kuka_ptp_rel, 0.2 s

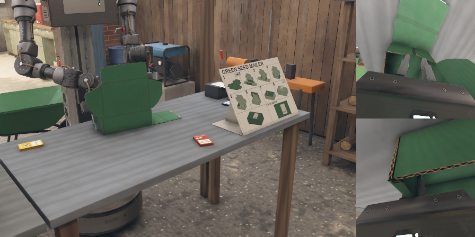R joints 20 13 -46 80 -13 -68 62, 536 -129 22, 42 -2 -91, 6 100 0, 9. L joints 19 -7 -9 85 -36 -97 -40, 533 110 111, 17 -2 -99, 98 6 17, 30. Torso joints 927. Base. Camera 1936 -595 574, -79 50 -34, 54 84 -2

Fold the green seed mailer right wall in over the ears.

R: PTP_REL {A1 -0.16, A2 -0.03, A3 0.32, A4 0.11, A5 -0.33, A6 0.04, A7 -0.05}
R: GRIP(6.8)
L: PTP_REL {A1 -3.21, A2 3.80, A3 -0.82, A4 5.47, A5 5.08, A6 4.01, A7 8.58}
L: GRIP(0.2)
